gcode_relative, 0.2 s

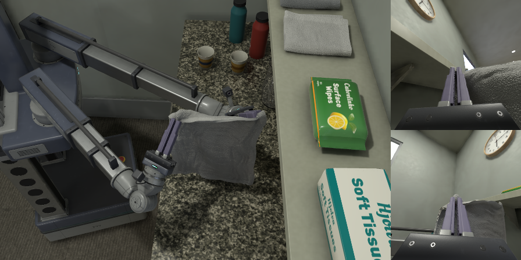R 452 -554 390, 54 52 66, 70 -72 0, 4. L 664 -599 416, 8 -63 77, -99 -12 0, 4. Camera 364 -1160 1174, 14 58 -80, 97 -25 -1

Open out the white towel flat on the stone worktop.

T1 G91 G1 X0.0 Y0.0 Z0.0 A0.0 B0.0 C0.0 S5.6
T2 G91 G1 X0.0 Y0.0 Z0.0 A0.0 B0.0 C0.0 S6.3
